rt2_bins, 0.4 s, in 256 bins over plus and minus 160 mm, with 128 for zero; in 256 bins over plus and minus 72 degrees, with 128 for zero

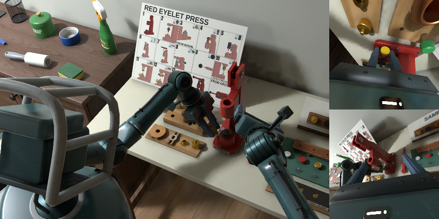R 571 -96 1048, 74 48 -47, 30 -86 -41, 100. L 604 78 853, 10 -52 -85, 98 19 0, 29. Base. Camera -99 -454 1877, 48 51 -72, 65 -75 -10

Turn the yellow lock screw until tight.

0 128 128 128 128 128 128 23 133 129 121 127 129 128 189 128 128 128
